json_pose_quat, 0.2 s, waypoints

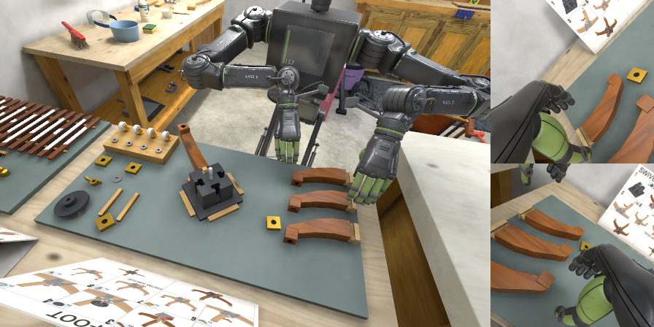R 390 82 886, -7 19 -98, 96 29 -1, 60, tips 15 10 124, 21 84 125, 4 84 125, -12 85 122, -28 87 109. L 501 267 944, 0 1 -100, -100 4 0, 70, tips 15 -4 125, 21 -89 126, 4 -89 126, -12 -90 122, -27 -88 109. Base. Camera 965 128 1385, -66 -23 -72, -40 91 7
{"right": {"position": [0.390, 0.082, 0.886], "rotation": [0.082, -0.595, -0.798, -0.055], "gripper": 0.060, "thumb": [0.015, 0.010, 0.124], "index": [0.021, 0.084, 0.125], "middle": [0.004, 0.084, 0.125], "ring": [-0.012, 0.085, 0.122], "little": [-0.028, 0.087, 0.109]}, "left": {"position": [0.501, 0.267, 0.944], "rotation": [0.002, -0.692, 0.722, 0.003], "gripper": 0.070, "thumb": [0.015, -0.004, 0.125], "index": [0.021, -0.089, 0.126], "middle": [0.004, -0.089, 0.126], "ring": [-0.012, -0.090, 0.122], "little": [-0.027, -0.088, 0.109]}, "base": [0.000, 0.000, 0.000]}

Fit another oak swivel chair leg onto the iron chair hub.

{"right": {"position": [0.370, 0.129, 0.864], "rotation": [0.092, -0.540, -0.834, -0.060], "index": [0.021, 0.083, 0.125], "middle": [0.004, 0.085, 0.125], "ring": [-0.012, 0.084, 0.122]}, "left": {"position": [0.501, 0.266, 0.943], "index": [0.021, -0.090, 0.126], "little": [-0.028, -0.092, 0.108]}}
